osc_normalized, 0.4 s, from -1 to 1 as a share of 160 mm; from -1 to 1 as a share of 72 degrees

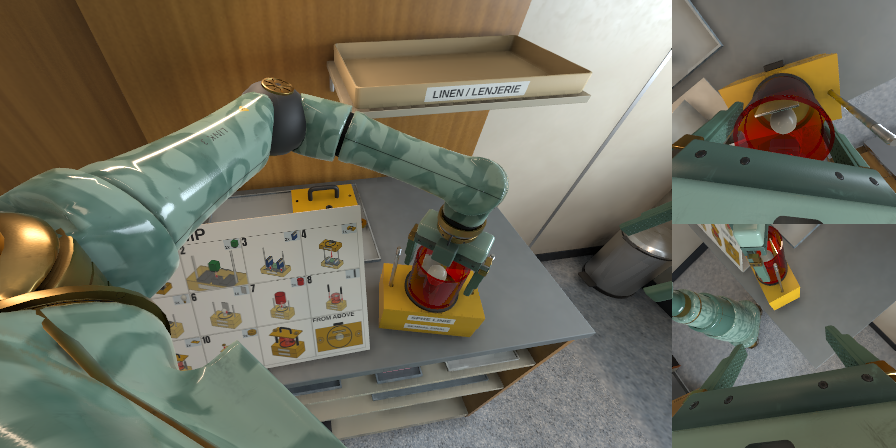R 572 -122 289, -16 47 -87, 95 31 0, 110. L 482 106 146, 0 0 -100, 6 -100 0, 108. Base. Head 39 46. Camera 106 51 616, 54 44 -72, 63 -78 0

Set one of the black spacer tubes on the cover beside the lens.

[0.000, 0.000, 0.000, 0.000, 0.000, 0.000, -1.00, 0.004, 0.002, 0.099, 0.000, 0.000, 0.000, -0.96, 0.000, 0.000, 0.000, 0.000, 0.000]
